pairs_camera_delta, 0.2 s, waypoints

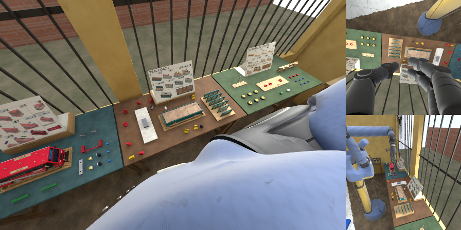R 384 -447 369, -1 56 83, -89 37 -26, 19, tips 0 -21 176, 15 20 178, -15 20 178. Base. Head -27 57. Camera 919, 0 -55 -84

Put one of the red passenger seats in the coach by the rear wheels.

position x=+5 y=+7 z=+7 rotation rx=-0.1 ry=-0.8 rz=+0.6 grip=+1 thumb thumb_x=+0 thumb_y=+0 thumb_z=+0 index index_x=+0 index_y=+0 index_z=+0 middle middle_x=+0 middle_y=+0 middle_z=+0 | base forward=+0 left=+0 turn_left=+0.0
